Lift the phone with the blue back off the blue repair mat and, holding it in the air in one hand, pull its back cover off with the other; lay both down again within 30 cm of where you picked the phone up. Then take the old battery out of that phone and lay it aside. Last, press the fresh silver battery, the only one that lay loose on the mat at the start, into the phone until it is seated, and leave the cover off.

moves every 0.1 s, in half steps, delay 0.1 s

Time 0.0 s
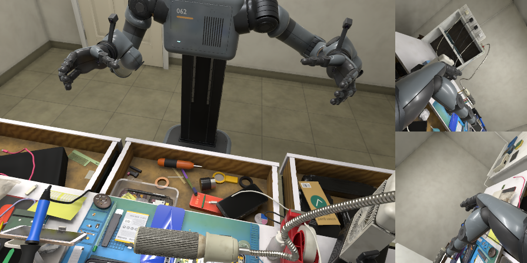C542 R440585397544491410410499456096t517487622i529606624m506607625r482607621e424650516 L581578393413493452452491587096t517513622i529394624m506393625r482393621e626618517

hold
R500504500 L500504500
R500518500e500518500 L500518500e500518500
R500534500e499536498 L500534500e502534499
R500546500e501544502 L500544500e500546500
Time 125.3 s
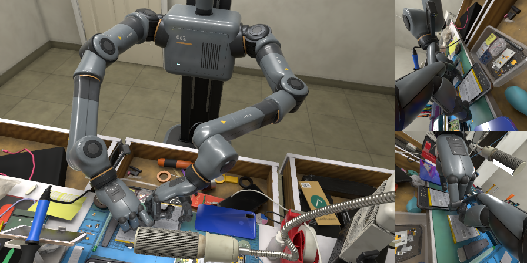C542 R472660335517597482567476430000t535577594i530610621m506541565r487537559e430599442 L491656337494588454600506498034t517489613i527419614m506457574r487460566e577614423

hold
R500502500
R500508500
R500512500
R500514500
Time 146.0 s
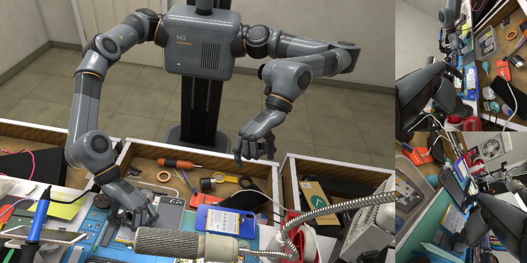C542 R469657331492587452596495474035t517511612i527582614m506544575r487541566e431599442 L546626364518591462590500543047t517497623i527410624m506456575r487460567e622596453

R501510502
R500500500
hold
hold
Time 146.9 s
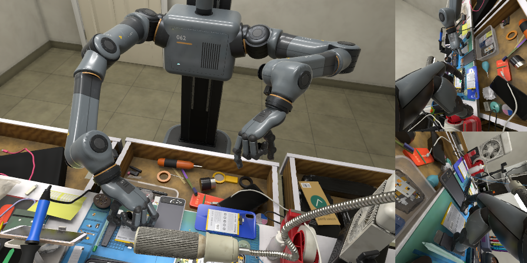C542 R470657331492587452597495475035t517511612i527582614m506544575r487541566e431599442 L546626364518590462590500543047t517497623i527410624m506456575r487460567e622596453

R496498501498500486500
R493502501
R493504501
R493504501
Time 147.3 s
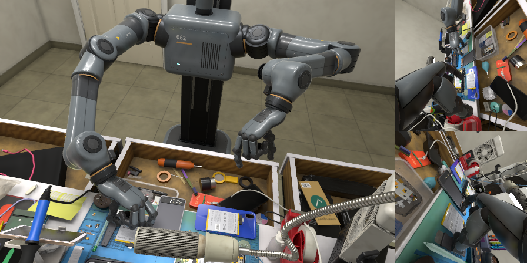C542 R469657332499587451596488475034t517512612i527582614m506544575r487541566e429600443 L546625364518590462590500543047t517497623i527410624m506456575r487460567e622596453

R491504502t501498501
R490504501t501497501
R492504499
Rt501496501
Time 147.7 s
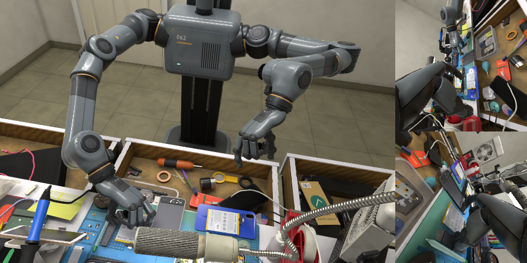C542 R468656332499587451596488475033t517513612i527582614m506544575r487541566e428600443 L546626364518590462590500543047t517497623i527410624m506456575r487460567e622596453

Rt500496501
Rt500495501
hold
R499500498t501495501
R497496500
R503492500500500497500t501494503i500502503
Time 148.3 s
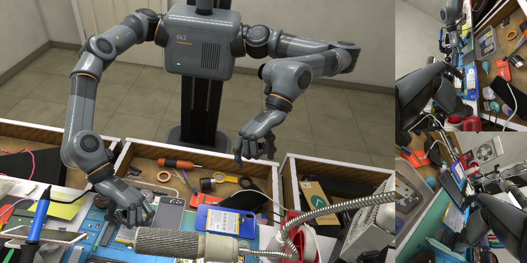C542 R468656332498587451596488475036t517510613i527582614m506544575r487541566e428600443 L546626364518590462590500543047t517497623i527410624m506456575r487460567e622596453

R514488501502498493500t501495503
R517486501502496493500t500497504i500504505
R511494501t499501503
R506500500500500497500t499501502
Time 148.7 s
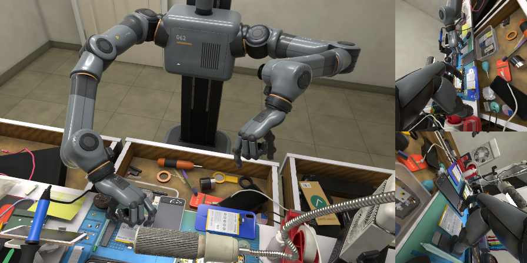C542 R470654332502588452596485476043t518505617i527585618m506544575r487541566e429600443 L546626364518590462590500543047t517497623i527410624m506456575r487460567e622596453

hold
hold
R500500500
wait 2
R500502500
